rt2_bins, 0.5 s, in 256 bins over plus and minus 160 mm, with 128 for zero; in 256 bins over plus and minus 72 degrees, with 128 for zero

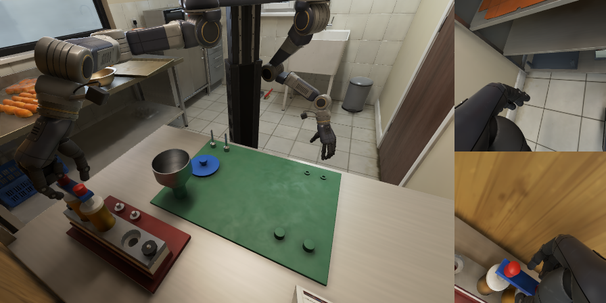R 537 -591 1026, 0 0 -100, 74 -67 0, 23, tips 15 20 124, 15 73 125, 7 44 74, -10 40 66, -22 39 60. L 217 284 653, -21 0 -98, -98 0 21, 96, tips 15 12 123, 21 -106 124, 4 -106 125, -13 -107 122, -28 -104 102. Base. Camera 898 -341 1321, -76 17 -63, 26 96 -6

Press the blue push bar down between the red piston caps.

0 128 128 124 128 128 128 216 128 135 128 128 122 128 128 128 128 128 128 128 128 128 128 128 128 128 128 128 128 0 128 128 128 128 128 128 128 128 128 128 128 128 128 128 128 128 128 128
